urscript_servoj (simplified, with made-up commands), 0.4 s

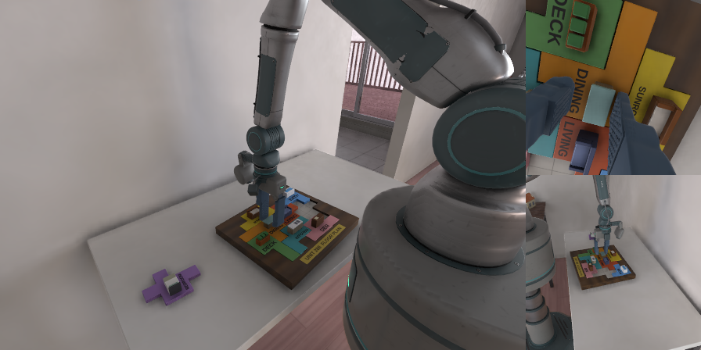R joints 17 49 121 1 10 87, 450 -125 838, 0 0 -100, 97 -26 0, 40. Torso joints 287. Base. Camera 141 442 1331, 43 -77 -48, -87 -49 0
servoj([0.2903, 0.8539, 2.1154, 0.0167, 0.1721, 1.5237])
rq_move(142)
set_torso([0.287])
set_base([0.000, 0.000, 0.0000])

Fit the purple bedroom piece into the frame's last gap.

servoj([0.1571, 0.7974, 2.1164, 0.0145, 0.2287, 1.4038])
set_base([0.000, 0.000, 0.0001])
